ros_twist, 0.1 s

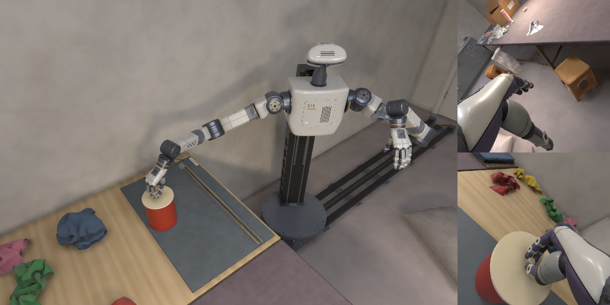R 447 -800 193, 4 -7 -100, 71 -70 7, 6, tips 16 36 123, 25 55 125, 7 57 125, -10 43 56, -22 42 51. L 437 256 342, 0 -1 -100, -100 0 0, 96, tips 15 12 123, 21 -106 124, 4 -106 125, -13 -107 122, -28 -104 102. Base. Camera 1499 -494 1253, -78 2 -62, 4 100 -2

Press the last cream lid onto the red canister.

right_twist: {linear: {x: 0.000, y: 0.000, z: 0.000}, angular: {x: 0.00, y: 0.00, z: 0.00}}
right_gripper: {position: 0.000}
right_thumb: {thumb_x: 0.000, thumb_y: 0.000, thumb_z: 0.000}
right_index: {index_x: 0.000, index_y: 0.000, index_z: 0.000}
right_middle: {middle_x: 0.000, middle_y: 0.000, middle_z: 0.000}
right_ring: {ring_x: 0.000, ring_y: 0.000, ring_z: 0.000}
right_little: {little_x: 0.000, little_y: 0.000, little_z: 0.000}
left_twist: {linear: {x: 0.000, y: 0.000, z: 0.000}, angular: {x: 0.00, y: 0.00, z: 0.00}}
left_gripper: {position: 0.096}
left_thumb: {thumb_x: 0.000, thumb_y: 0.000, thumb_z: 0.000}
left_index: {index_x: 0.000, index_y: 0.000, index_z: 0.000}
left_middle: {middle_x: 0.000, middle_y: 0.000, middle_z: 0.000}
left_ring: {ring_x: 0.000, ring_y: 0.000, ring_z: 0.000}
left_little: {little_x: 0.000, little_y: 0.000, little_z: 0.000}
cmd_vel: {linear: {x: 0.000, y: 0.000}, angular: {z: 0.00}}
